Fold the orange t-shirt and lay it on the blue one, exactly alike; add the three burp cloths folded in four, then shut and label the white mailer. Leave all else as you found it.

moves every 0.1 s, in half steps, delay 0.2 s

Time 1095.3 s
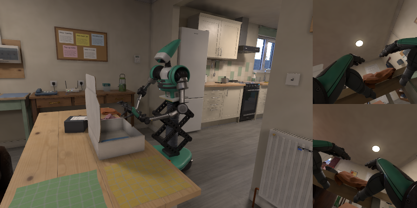C512 R417598642445515418485401492096t515488623i521604625m504606625r487607622l472604602e458573755 L429598620401515501515599508096t515512623i521396625m504393625r488393621l472396603e558588618

hold
hold
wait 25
R491502495 L490504494
R482506491 L481508489
R475506487 L474508484
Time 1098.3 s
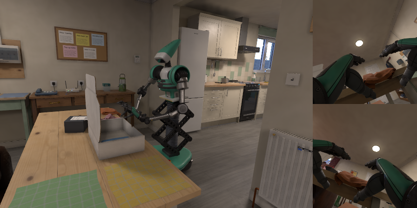C512 R417598642445515418485402492096t515488623i521604625m504606625r487607622l472604602e458573755 L428598620401515501515598508096t515512623i521396625m504393625r488393621l472396603e558588618

R472502485 L470504484
R471500482 L468500483
R470500484 L470500484
R472498485 L473500486
R477498488 L477498488
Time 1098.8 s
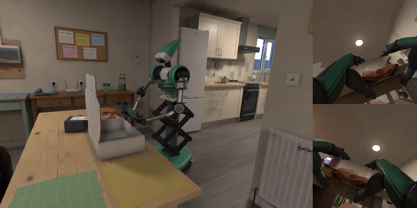C512 R410599638445515418485402492096t515488623i521604625m504606625r487607622l472604602e456573749 L421600616401515501515599508096t515512623i521396625m504393625r488393621l472396603e550588617

R488498493 L486498492
hold
hold
hold
hold
